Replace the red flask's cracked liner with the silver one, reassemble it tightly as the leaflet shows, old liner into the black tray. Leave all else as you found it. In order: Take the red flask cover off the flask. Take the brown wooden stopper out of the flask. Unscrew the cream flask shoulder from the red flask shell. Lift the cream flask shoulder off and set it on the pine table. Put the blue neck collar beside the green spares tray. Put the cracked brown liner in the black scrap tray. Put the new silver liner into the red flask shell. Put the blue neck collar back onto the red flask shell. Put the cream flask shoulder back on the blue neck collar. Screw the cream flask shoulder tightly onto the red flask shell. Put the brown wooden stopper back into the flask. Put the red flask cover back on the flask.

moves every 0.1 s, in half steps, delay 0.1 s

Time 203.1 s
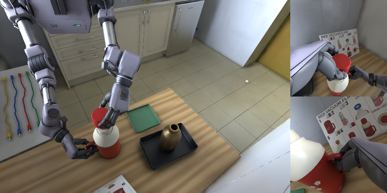C548 R455674321589542516518500402000t515538623i521548625m505547624r488541561l473538555e377629408 L469623332441579482471500596058t517488624i524414625m505415625r488457555l472460551e466634426

Rt501507497i499492497m500494498 L500534500t503455486i498526496m500524494
Rt500497501i500496499m500498501 L500536500
Rt500497501i500497500r500500498l500501498 L500536500
Ri500501500m500503501r500499500l500500499 L500536500
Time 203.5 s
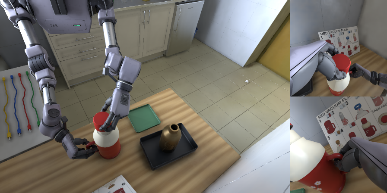C548 R455674321589542516517500402000t515537623i520548625m505545624r488542558l473539553e377629408 L470631332441579482471500596058t515488624i524415625m505415625r488457555l472460551e465637428

Rr500499502l500500501 L500534500
Rl500499502 L501540502
Rt502511496i500497498m500497497r500500502l500499502 L497544505
Rt504521492i499488495m500487494 L495540506
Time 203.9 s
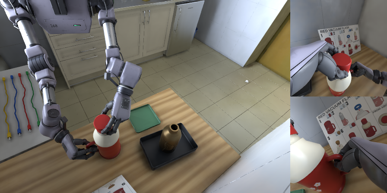C548 R456674320589542516518500402000t514536623i520546624m505548624r488541559l473539554e377629408 L470636332441579482471500596058t518488625i524414625m505416625r488457555l472460551e466639430

Rt503514495i500496498m500495497r500501497l500501498 L496528501t503454485
Rt501504498i500502500m500501500r500501497l500501498 L496532501
Rt501499500i500504501m500504501l500501498 L497532503
Rm500503501r500500501 L497532505
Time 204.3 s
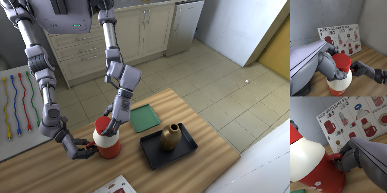C548 R456674321589542516518500402000t514538622i521548625m505546623r488542557l472539552e377629408 L470639331441579480471502596058t517489624i524416625m505417624r488457555l472460551e465641432

Rl500500501 L495522506
Rt501503499i500497499m500499499r500499503l500499502 L495512506
Rt502514495i499492497m500493497 L495502504
Rt503523490i499487494m500489494r500499500l500500501 L496494501
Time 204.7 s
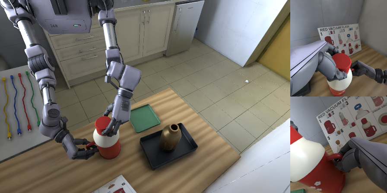C548 R456674321589542516518500402000t515538622i521549625m505548624r488542559l473539553e377629408 L470639332442579480471502596058t516489624i524416625m505417624r488457555l472460551e465641432

Rt502519492i499490495m500492495r500501497l500501498 L496490501
Rt501509497i499491497m500493498 L498488501
Rt501500500i500496499m500498501
Rt500496501i500498500m500500502r500501498l500501498
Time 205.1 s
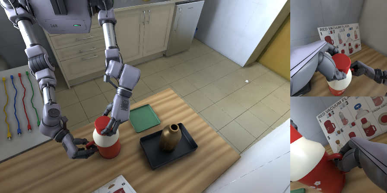C548 R455675321589542516517500402000t515539622i520548625m505545624r488542557l472540552e377629408 L470638332442579481470501595058t513489624i524416625m505417624r488457555l472460551e464640431

Rr500500501l500500501
Rr500499502
Rr500499503l500499503 Lt508453485
Rr500499503l500499502
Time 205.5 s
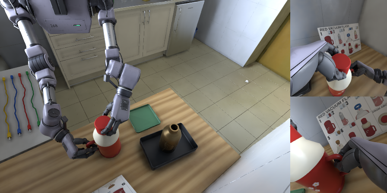C548 R455674321589542516517500402000t515535623i520547624m505545625r488542558l472540552e377629408 L470638332442579481470501596058t513489624i524416625m505417624r488457555l472460551e465640431

Ri500499500m500499500
Rt500502500
Rl500500501 Lt505464492i498519498m500517497
R497500499t500499500i500504501m500506500r500499502l500499502 L500498500t502487499i499506500m500506499
R494500500t500493501i501514503m500517501r500499504l500499504 Lt500501500i500499500m500500501
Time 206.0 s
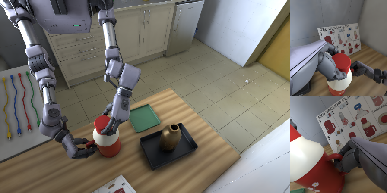C548 R455674321589542516517500402000t515535623i520547624m505545625r488541560l473539555e377629408 L470637332442579481470501596058t515489624i524416625m505417625r488457555l472460551e465640431

R492500502t500490501i502520501m500521501r500499505l500499504 L500500500m500499500
R492500502t500490501i502517501m500519500r500500504l500500503 Li500499500
R495500504i501512499l500500502 Lt501499500i500499500m500499500
R495500504t500497500r500500501 Lt501501500i500497500m500497500
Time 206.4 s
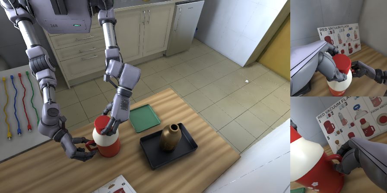C548 R454675321589542516517500402026t515525624i522566626m505566625r489540565l473538559e377631410 L470637332441579482471500596063t514493624i524414625m505415625r488457555l472460551e465640431

R497500503i500502499 Lt501504499i501494500m500494500r500501503l500501502
R494498500 L502498499t501509499i501491500m500491500r500503506l501502505
R479498498 L509482501t501510499i501490500m500489500r500502507l501502506
R463498495 L518464505t501511500i501493501m500488501r500502506l500502505
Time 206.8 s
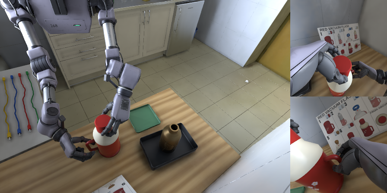C548 R451674322589542516518500402031t515524624i522569625m505569625r489540566l473538560e376635412 L470636332441579482471500596081t515502623i525405625m505406625r489459561l473462555e466639430

R454496494 L525454507t500509500i501493500m500488500r500500505l500501504
R453492492 L530452509t500506500i501494499
R451486490t500501500 L542450512t500504499i501494498r500500502l500500502
R447482492 L553448515
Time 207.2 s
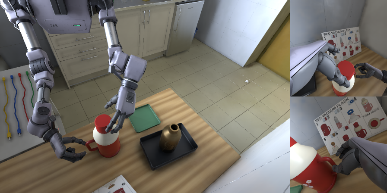C548 R442673320589543516517500402031t515523624i522569625m505569625r489540566l473538560e372638413 L476627334441579482471500596096t515511623i526397625m505395625r489460565l473463559e470636429

R441472492 L558452517m500499500
R438466490 L556458518i500499500
R446468490 L547466515
R462476493 L535474510
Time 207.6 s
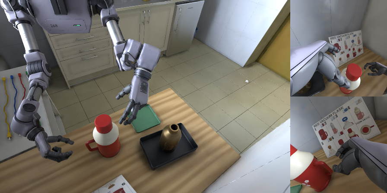C548 R429667318589543516517500401030t515524624i522569625m505569625r489540566l473538560e365643415 L488617338441579482471500596096t515512623i526394624m505394625r489460566l473463559e482630429

R480488496 L518486505
hold
hold
hold
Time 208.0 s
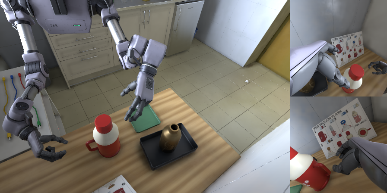C548 R426665317589542516518500402030t515524624i522569625m505569625r489540566l473538560e362644414 L491614339441579482471500596096t515512623i526394624m505394625r489460566l473463559e486627430

R500500500
hold
hold
hold
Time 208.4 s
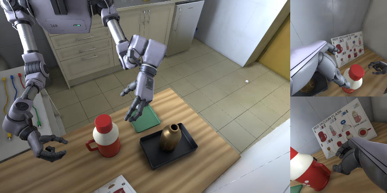C548 R426665317589542516518500402030t515524624i522569625m505569625r489540566l473538560e362644414 L491614339441579482471500596096t515512623i526394624m505394625r489460566l473463559e486627430

hold
hold
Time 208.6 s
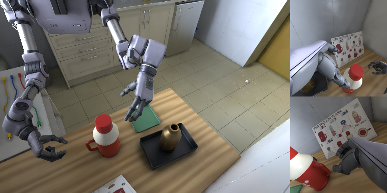C548 R426665317589542516518500402030t515524624i522569625m505569625r489540566l473538560e362644414 L491614339441579482471500596096t515512623i526394624m505394625r489460566l473463559e486627430

hold
hold
hold
hold
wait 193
done
